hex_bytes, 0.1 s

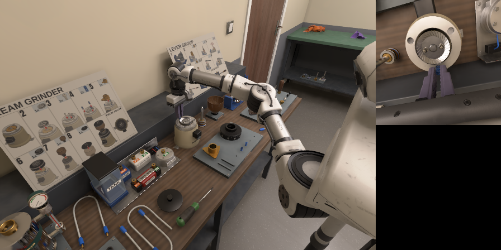R -54 572 832, 1 100 -1, -64 0 -76, 9. Base. Camera 697, -1 61 79, 100 2 0

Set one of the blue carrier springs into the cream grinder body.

8017FB810800800800EE9800800800
